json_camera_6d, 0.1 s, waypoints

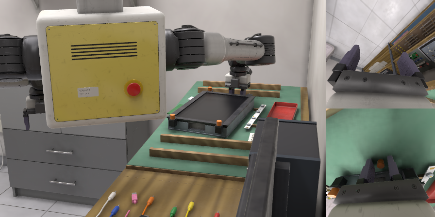R 310 -43 1896, 1 95 30, 91 12 -41, 34. L -436 57 1637, 2 95 31, 98 -8 20, 94. Base. Camera 586, -2 -95 -31
{"right": {"position": [0.310, -0.043, 1.896], "rotation": [0.422, -0.281, 0.862, 0.906, 0.117, -0.406], "gripper": 0.034}, "left": {"position": [-0.436, 0.057, 1.637], "rotation": [-0.211, -0.300, 0.930, 0.977, -0.083, 0.195], "gripper": 0.094}, "base": [0.000, 0.000, 0.000]}

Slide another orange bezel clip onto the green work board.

{"right": {"position": [0.310, -0.067, 1.888], "rotation": [0.430, -0.281, 0.858, 0.903, 0.120, -0.413], "gripper": 0.034}, "left": {"position": [-0.436, 0.057, 1.637], "rotation": [-0.211, -0.300, 0.930, 0.977, -0.083, 0.195], "gripper": 0.094}, "base": [0.000, 0.000, 0.000]}
